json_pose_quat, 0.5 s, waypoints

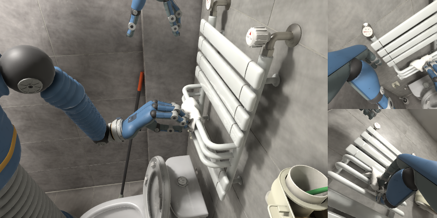R 866 -19 1145, 93 -13 -35, 35 -4 94, 30, tips 26 47 198, 37 103 200, 7 103 199, -22 104 194. L 794 214 1440, 0 0 -100, -100 0 0, 154, tips 26 17 196, 37 -167 198, 7 -168 200, -22 -169 194. Camera 701 -658 1700, 13 79 -59, 99 -15 1
{"right": {"position": [0.866, -0.019, 1.145], "rotation": [0.431, 0.618, 0.541, 0.374], "gripper": 0.030, "thumb": [0.026, 0.047, 0.198], "index": [0.037, 0.103, 0.200], "middle": [0.007, 0.103, 0.199], "ring": [-0.022, 0.104, 0.194]}, "left": {"position": [0.794, 0.214, 1.440], "rotation": [0.001, 0.707, -0.707, -0.001], "gripper": 0.154, "thumb": [0.026, 0.017, 0.196], "index": [0.037, -0.167, 0.198], "middle": [0.007, -0.168, 0.200], "ring": [-0.022, -0.169, 0.194]}}

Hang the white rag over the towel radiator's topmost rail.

{"right": {"position": [0.762, -0.018, 1.161], "rotation": [0.404, 0.637, 0.555, 0.350]}, "left": {"position": [0.793, 0.214, 1.441]}}
